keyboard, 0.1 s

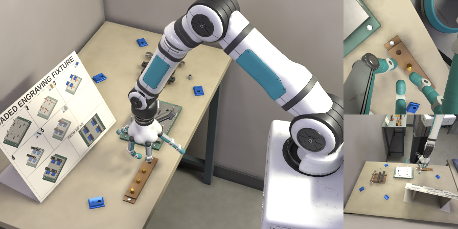R -73 1285 1141, 0 100 1, -37 1 -93, 31, tips 0 -23 146, 112 -36 129, 14 19 147, -14 19 146, -112 -36 129. Base. Camera 1364, 1 70 72, 100 -1 0

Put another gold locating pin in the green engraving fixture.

> a2 f5 s8
